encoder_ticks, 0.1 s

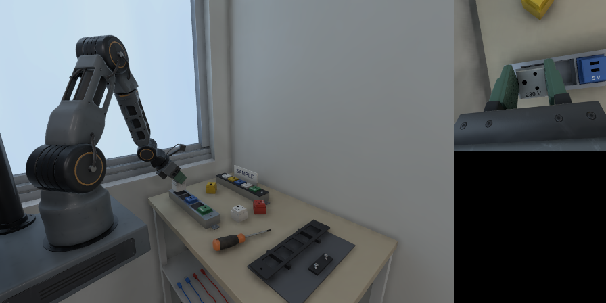R joints -31 25 135 -115 27 -30, 448 143 103, 63 -10 -77, -16 -99 0, 37. Torso joints 520. Base. Camera -28 -588 438, 70 66 -26, 68 -73 -2
1695,2334,3581,743,2355,1712,37,520,0,0,2048

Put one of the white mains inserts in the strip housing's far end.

1697,2338,3579,739,2355,1715,27,520,0,0,2048
